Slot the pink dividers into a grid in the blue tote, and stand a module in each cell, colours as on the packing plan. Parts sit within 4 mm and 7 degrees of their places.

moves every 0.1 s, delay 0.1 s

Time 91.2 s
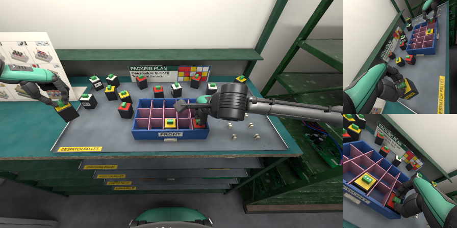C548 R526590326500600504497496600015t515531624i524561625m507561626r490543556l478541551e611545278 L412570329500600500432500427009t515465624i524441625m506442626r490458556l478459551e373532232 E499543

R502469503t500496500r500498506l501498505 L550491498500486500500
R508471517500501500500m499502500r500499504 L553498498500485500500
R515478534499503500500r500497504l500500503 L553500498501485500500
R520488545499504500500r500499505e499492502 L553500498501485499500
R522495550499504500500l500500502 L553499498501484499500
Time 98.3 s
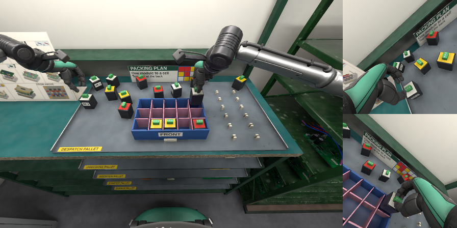C548 R526575353500600504497496600009t515534624i523558625m506558625r490543556l478542551e603540287 L403585365500600500498500400025t515473624i524433625m507433625r490460566l479461560e379532259 E499543

R500499500 L500500499
hold
hold
R500503500 L501507499
R499508500499500499500 L501514499
R499511499 L501518499
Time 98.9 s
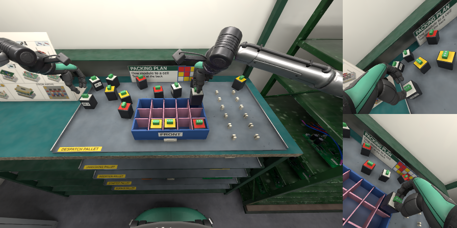C548 R526577354500600503497497600009t515534624i523558625m506558625r490543556l478542551e603540287 L403587365500600500498500400025t515473624i524433625m507433625r490460566l479461560e379533259 E499543

R499513499e500500500 L500517500500499500500t500497500i500502500m500502500
R500518499e502503498 L500515500t500495500i500504500m500504500
R500522499 L500511500
R500522499 L500506499t500496500i500504500m500504500
R500520499 Lt500496500i500504500m500504500
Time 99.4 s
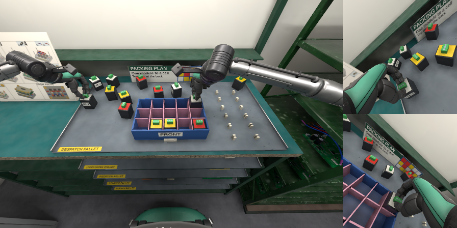C548 R525586353501600502497498600009t515534624i523558625m506558625r490543556l478542551e602542287 L403595364500600500499500400017t515469624i524437625m507437625r490460566l479461560e379535260 E499543

R500515499 Lt500496500i500504500m500504500
R500510499 Lt500496500i500504500m500505500
R500504500 Lt501497499i499501500m499501500
Lt502488496i499505498m499505498r500500498l500500498
Rt500520492i499489496 L500497500t503480492i498508496m499508495r500500497l501500497
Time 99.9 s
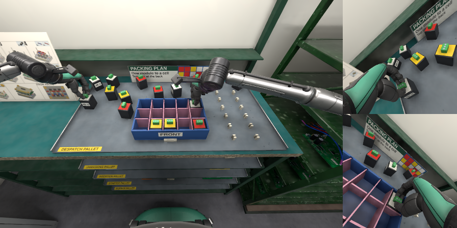C548 R525592353501600503497497600009t515534624i523558625m506558625r490543556l478542551e602545286 L403595364500600500499500400012t515466625i524440626m506440626r490460566l479461560e379535259 E499543

L500493500t503478491i498510496m500510495
L500487500i498511496m500510495r500500497l501499497
L500485499t502480492r500500497
L500488499l500500498
Lr500500497l500500498
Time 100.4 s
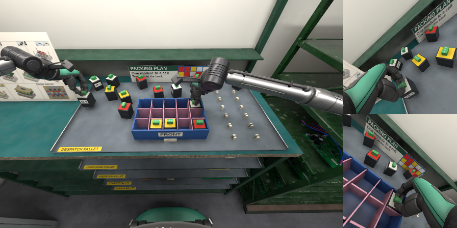C548 R525592353501600503497497600009t514534624i524557625m506558625r490543556l478542551e602545286 L403591364500600500499500400009t515464624i524440625m507440625r491460562l479460555e379534259 E499543

hold
Lr500500497l500499498
hold
R500499500500503500500
R500499500500505500500 Lt501480492r499499498l500499498
R500499500500504500500
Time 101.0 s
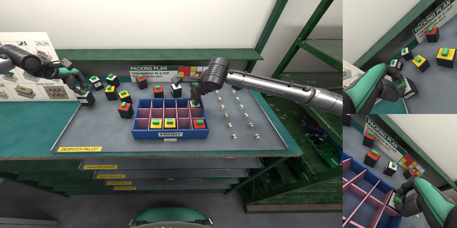C548 R525592353501600503498498600009t514534624i524557625m506558625r490543556l478542551e602545286 L403590364500600500499500400009t515464624i524440625m507440625r491460558l479460553e379534259 E499543

hold
R501499499 Lr500498499l500499499
hold
hold
Rt502520492i498490496
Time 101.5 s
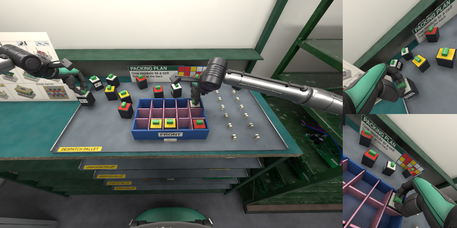C548 R525592353501600502502498600009t514534624i524557625m506558625r490543556l478542551e601546287 L403590364500600500499500400009t515464624i524440625m507440625r490458556l478458551e379534259 E499543

Rt501515495i499493497m499492497 L500497500
Rt500505499i500497499m500497499 L500489500
R500498500t500499500i500501500m500501500 L501477499
Rt500499500i500501500m500501500 L501464499e500489500
R500497499t500499500i500502500m500502500 L504455497
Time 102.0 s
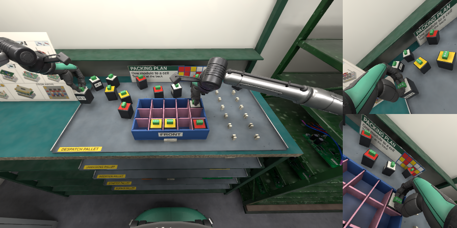C548 R525592353501600502502498600012t514532624i524558625m506559625r490543556l478542551e602546287 L403584364500600500499500400009t515464624i524440625m507440625r490457556l478458551e379533259 E499543

R500492499t500498500i500503500m500502500 L515456491
R500486499 L528465484
R501478500t500493500i500508500m500508500r500499502l500499501 L538479478
R503472501500500499500t500488500i500513500m500513500r500498506l501498505 L544491475500500500500
R512471506500497496500t501483500i500518500m500518500r500499505l500498504 L547499474
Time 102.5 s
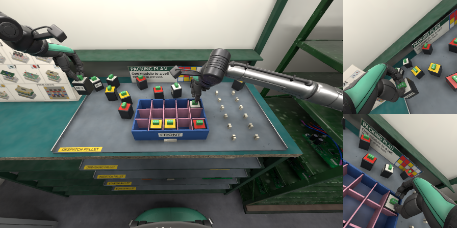C548 R526586354501600503502497600022t514528624i524564625m506565625r490542557l478541551e601544287 L416568357500600500499500400009t515464624i524440625m507440625r490457556l478458551e378529257 E499543

R523475512500493492500t501482500i500518500m500518500r500499503l501498504 L547500474500500500500
R534485518500490489500t501488500r500498503l500499505e510486494 L547500474e502496505
R539494520500488487500t500494500r500498504 L547499474500500500500e504496509
R541500520501488486500 L547499474e506496513
R540500520502488486500i500501500 L547499474500500500500e508494516
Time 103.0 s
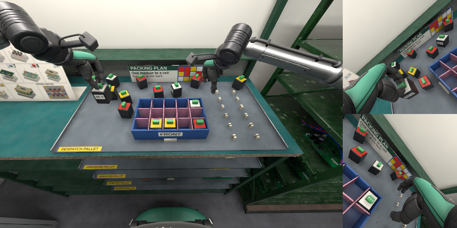C549 R541576361518598504486498599061t515509624i524584625m506585625r490539564l478539559e605537285 L441567343499600501499501400009t515464624i524440625m507440625r490457556l478458551e379527259 E499543

R540500520503488486500r500501501 L547499474
R540500519503488487500r500501501 L547499474
R541502519504488487500r500501501 L546501474500500499500
R540501520505487487500 L543503476
R540501519505487487500 L534511481500500500500
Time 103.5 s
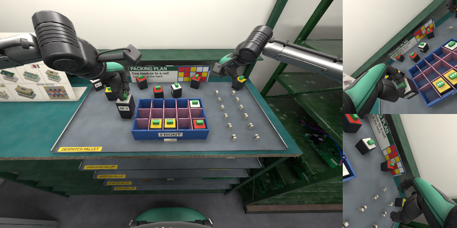C548 R563577373539590516464499593062t515508624i524585625m506585625r490540566l478539559e610536280 L465568330500600501500501400009t515464624i524440625m507440625r490457556l478458551e385525270 E499543

R541501519506488487500 L524520487e514501518
R541501519507488487500 L512522493500500500500
R540502519507488488500 L504518498
R537507522507489489500e505500493 L500510499
R532515524506490491500
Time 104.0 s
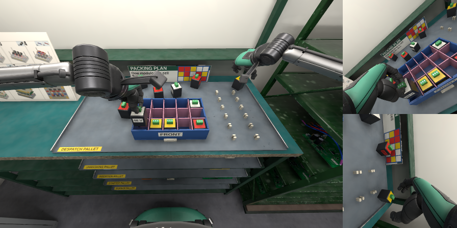C548 R585577384553577536445499583062t515508624i524585625m506585625r490540566l478539559e615537274 L474577325500600501500501400009t515464624i524440625m507440625r490457556l478458551e390526277 E499543

R521522524504494494500
R509526521
R500523517501499499500
R498517512
R499509506
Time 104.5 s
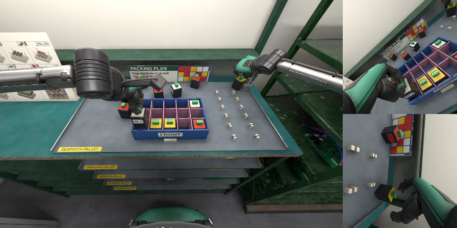C548 R592588395556571544438500579062t515508624i524585625m506585625r490540566l478539559e612540277 L474577325500600501500501400009t515464624i524440625m507440625r490457556l478458551e390527277 E499543

hold
Lm499511495
R499500499
hold
hold
hold
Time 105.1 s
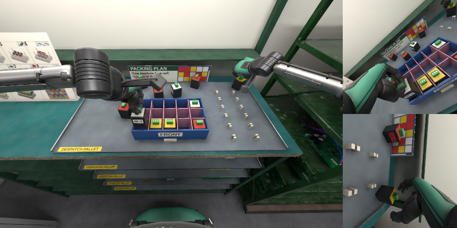C548 R592590396556571544438500579062t515508624i524585625m506585625r490540566l478539559e611541279 L474577325500600501500501400009t515464624i524440625m507440625r490457556l478458551e390527277 E499543

R499506505500501500500 L500504500500498500500
R498512510500502500500 L500508500500497499500
R497517512 L500511500
R497516510500501500500t500503500i500497500m500497500 L500513500
R499515505500501500500t500505500i500495500m500495500 L500518500
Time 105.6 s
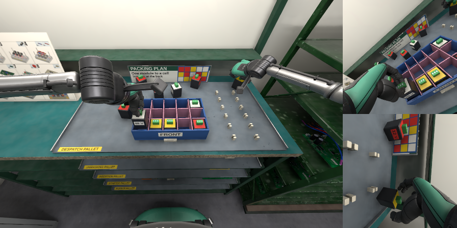C548 R591595400556571542440500580062t515508624i524585625m506585625r490540566l478539559e607543282 L473581325500600501502501400009t515464624i524440625m507440625r490457556l478458551e391528278 E499543

R500512501t500505500i500495500m500495500 L501522500
R500507500t500505500i500495500m500495500 L501523499
Rt500504500i500495500m500495500 L501520499
Rt500504500i500495500m500495500 L500515500e500503501
Rt500504500i500495500m500495500 L500510500
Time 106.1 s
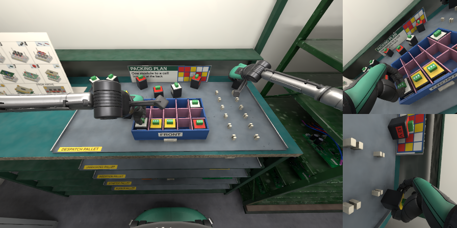C548 R591600401557571542440500580047t515515624i524577625m506577625r490540566l478539559e605546284 L474592325500600501502501400009t515464624i524440625m507440625r490457556l478458551e391533278 E499543

Rt500504500i500495500m500495500 L500504500
Rt500499500i499500500m500499500
Rt500508499i499497500m500496499r500500499l501500499
Rt501518497i499493499m500493498r500500497l501500497
Rt502524495i499489498m500489497
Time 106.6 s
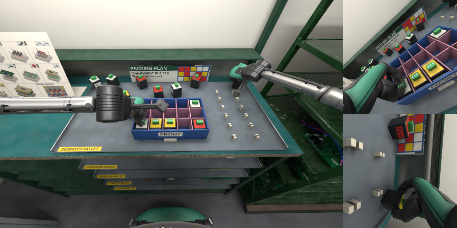C548 R591600401557571542440500580043t515517624i523575626m506574626r490540565l479539559e605546284 L474594325500600501502501400009t515464624i524440625m507440625r490457556l478458551e391533279 E499543

R500499499m499489496r500500497
R500497494t501524495i499487497m499487496r500500497l501501497
R501495488t501523495
R502495480r500500497e516494485
R502497475r500500497l500500498
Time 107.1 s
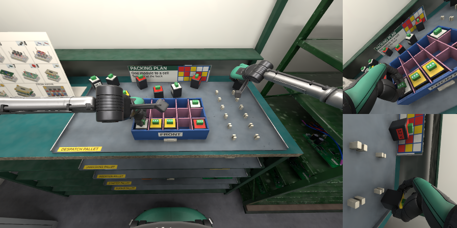C549 R591599398557571542440500580041t515518624i523574625m506573625r490540561l479540554e607545282 L474594325500600501502501400009t515464624i524440625m507440625r490457556l478458551e391533279 E499543

R502501479
R501503488
R500503495r500501498l500501498
hold
hold
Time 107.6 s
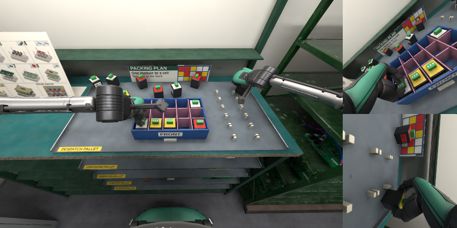C549 R592600390557571542440500580041t515518624i523574625m506573625r491541557l479541552e613544276 L474594325500600501502501400009t515464624i524440625m507440625r490457556l478458551e391533279 E499543

Rt500518496i499491498m500491497 Lt501485495i499507498m499509496
R500498500t500506499i500497499m500497499 Lt500495499i500503500m499503499
Rt500499500i500501500m500501500r500500501l500500501 L500499500t500501500i500499500m500499500
R500497500t500499500 L500498500t500501500
R500491499t500499500i500502500m500502500 L499492499t500501500i500498500m501498500
R500484499t500498500i500502500m500502500 L500485499t500502500i500497500m500498500
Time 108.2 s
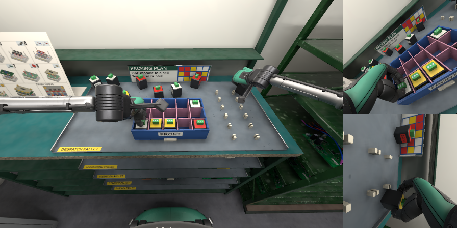C549 R592599390557571542440500580045t515516624i524575625m506575625r491541558l478541552e613544276 L474593325500600501502501400013t515466624i524439625m507439625r490457556l478458551e391533279 E499543

R500479499t500495500i500506500m500507500r500500501l500499501 L500477499500501500500t500506500i500495500m500495500r500501502l500501501
R500478500t500504500i500498500m500497500r499499508l501498508 L499473501500503500500r500503503
R500475501499500501500t500511500i500491500m500494500 L494475506499512500500r500502506l501502505
R500474500498500502500t500513500i500488500m500488500 L489482512499523500500m499499500r500501504l500501503
R501477501496500505500t500504499i500499500m500498499l500500501 L485490515499530500500t501501500r500500503l501502506e480497472
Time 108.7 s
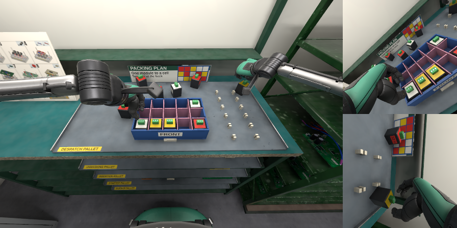C549 R592587390556572542440500580038t515520625i524572625m506573625r490540565l479539559e614541275 L472582327500600501490501400024t514472624i524434625m507434625r490460560l478460553e389530276 E499543

R502483501494501508500t500507499i500497500m500496499r500501499l500501498 L484496516500532500500r500500502e484497475
R502489501493501511500t500503500i500498500m500497500r500500501l500501500 L484499516500533500500r500500502l501501504e489500481
R503494501492500512500t500502500i500497500m500497500r501500500 L485501517500533500500r500500502
R503496502491500512500t500499500i500499500m500499500r500500501l500500501 L485500517500533500500r500500502
R503496502492500511500t500501500i500499500m500499500 L484500517500533500500r500500502l500500501
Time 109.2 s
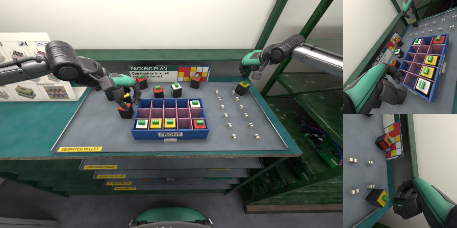C548 R593581391543584532441500580026t515527624i524568625m506567625r490540566l479540559e614537276 L465580336501600500437500422024t515473624i524434625m506434625r490460564l479461559e382529265 E499543

R502497502492501511500t500506499i500497499m500497499r500500499l500500499 L484499516500534500500r500500502
R503498501492501511500t499500500i500499500m500500501r500500501l500499500 L485500515500534500500
R502499501492500511500t500504499i500497499m500498499r500500499l500500499 L486499516500534501500
R504499502492500511500t500497501i500501501m500501501r500500501l500500501 L486500516500533501500
R503499502492500512500 L486502516500533500500
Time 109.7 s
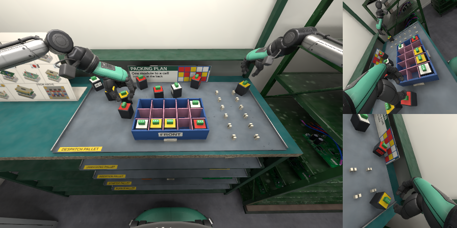C548 R593581391525595519441500581021t515529623i524565625m506566625r490540566l478539559e610537280 L456580344500600499404500471024t515473624i524434625m506434625r490460566l479461560e385532270 E499543

R503500501492501512500 L486505515500532500500e521503526
R503500501492501511500 L489510511500523500500
R503501502492500511500 L494513507500513501500
R502504501493500510500 L497510502
R501508500495500507500
